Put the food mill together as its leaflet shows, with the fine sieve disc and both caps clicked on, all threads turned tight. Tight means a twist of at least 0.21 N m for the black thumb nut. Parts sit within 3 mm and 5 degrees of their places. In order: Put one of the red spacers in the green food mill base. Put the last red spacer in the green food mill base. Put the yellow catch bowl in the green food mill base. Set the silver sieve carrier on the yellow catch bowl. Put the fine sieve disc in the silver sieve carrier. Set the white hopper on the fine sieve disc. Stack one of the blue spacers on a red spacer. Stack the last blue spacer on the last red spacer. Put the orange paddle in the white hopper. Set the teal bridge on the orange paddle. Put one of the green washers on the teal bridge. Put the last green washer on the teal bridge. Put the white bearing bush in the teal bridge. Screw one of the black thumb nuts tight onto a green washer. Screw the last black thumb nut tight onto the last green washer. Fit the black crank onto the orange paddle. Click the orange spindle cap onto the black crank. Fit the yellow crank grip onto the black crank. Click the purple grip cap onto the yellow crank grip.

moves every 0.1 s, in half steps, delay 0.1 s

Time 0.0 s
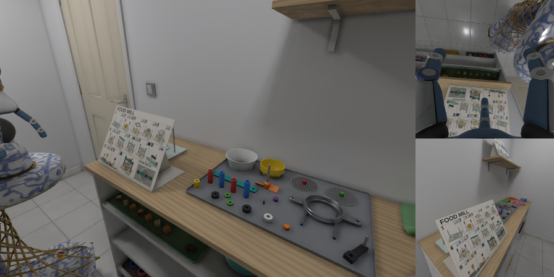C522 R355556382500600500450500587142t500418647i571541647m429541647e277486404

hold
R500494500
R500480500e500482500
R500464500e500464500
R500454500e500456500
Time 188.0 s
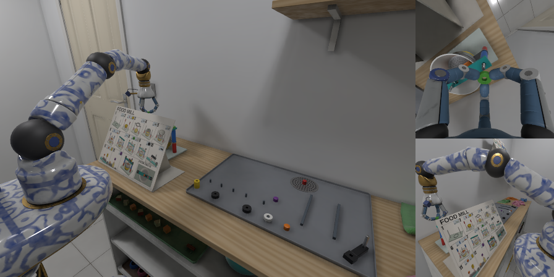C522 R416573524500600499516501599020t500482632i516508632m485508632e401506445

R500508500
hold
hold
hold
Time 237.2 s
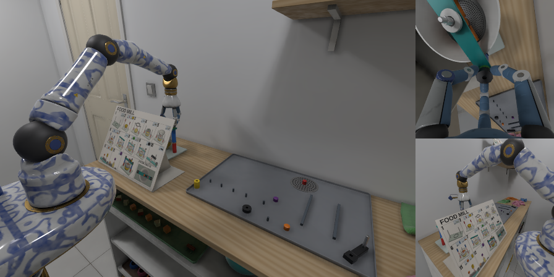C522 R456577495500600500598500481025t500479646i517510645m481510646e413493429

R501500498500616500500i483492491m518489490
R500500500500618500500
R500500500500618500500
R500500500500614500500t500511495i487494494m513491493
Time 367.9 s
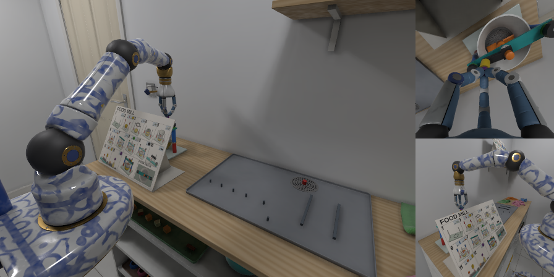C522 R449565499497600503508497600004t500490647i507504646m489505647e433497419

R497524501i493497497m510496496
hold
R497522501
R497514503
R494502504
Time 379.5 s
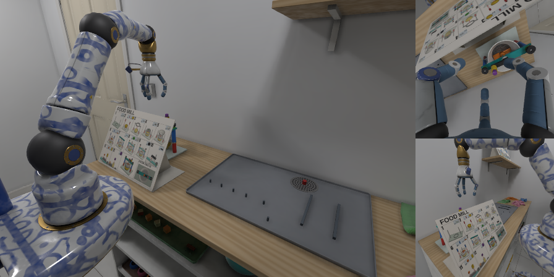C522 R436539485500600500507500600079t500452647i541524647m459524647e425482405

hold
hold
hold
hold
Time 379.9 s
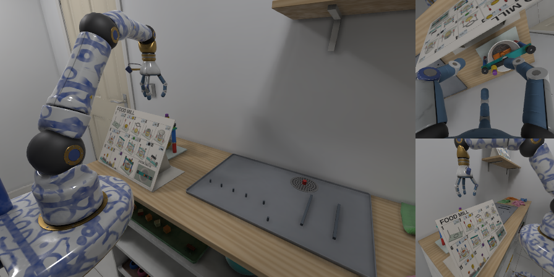C522 R436539485500600500507500600079t500452647i541524647m459524647e425482405

done
